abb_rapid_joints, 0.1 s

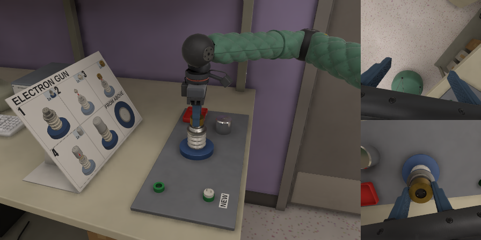R joints -41 86 49 126 91 -97 -132, 526 -551 128, 0 0 -100, 26 97 0, 40. L joints 90 13 -62 70 80 -116 55, 903 -24 314, 0 0 -100, 0 -100 0, 110. Torso joints 500. Camera 647 201 557, -8 -87 -49, -99 10 -2
T_ROB_R: MoveAbsJ [-41.3,85.7,48.8,125.7,91.4,-97.4,-132.4], vmax, fine, tool0;
T_ROB_R: g_MoveTo 40.1;
T_ROB_L: MoveAbsJ [90.1,12.8,-62.4,70.3,79.8,-115.7,55.2], vmax, fine, tool0;
T_ROB_L: g_MoveTo 110.0;
Set_torso [499.5];

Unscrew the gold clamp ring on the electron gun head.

T_ROB_R: MoveAbsJ [-41.3,85.7,48.8,125.6,91.4,-97.5,-132.3], vmax, fine, tool0;
T_ROB_R: g_MoveTo 51.4;
